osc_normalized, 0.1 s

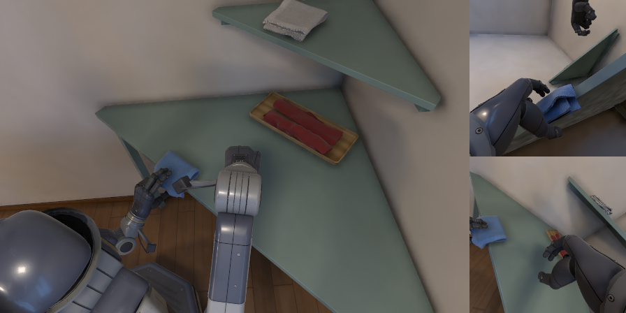R 417 -277 192, 16 7 -99, 89 42 17, 32, tips 15 23 125, 23 70 125, 6 70 125, -10 40 66, -21 39 59. L 417 -22 -13, 97 -21 -9, -8 2 -100, 80, tips 15 1 124, 24 -94 125, 7 -94 125, -10 -40 66, -22 -39 59. Base. Camera 99 -464 776, 51 30 -81, 45 -89 -5

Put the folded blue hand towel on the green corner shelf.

[0.000, 0.000, 0.000, 0.000, 0.000, 0.000, 0.34, 0.000, 0.000, 0.000, 0.000, 0.000, 0.000, 0.000, 0.000, 0.000, 0.000, 0.000, 0.000, 0.000, 0.000, 0.000, 0.018, -0.003, 0.002, 0.000, 0.000, 0.000, -0.65, 0.000, 0.000, 0.000, 0.000, 0.000, 0.000, 0.000, 0.000, 0.000, 0.000, 0.000, 0.000, 0.000, 0.000, 0.000, 0.000, 0.000, 0.000]
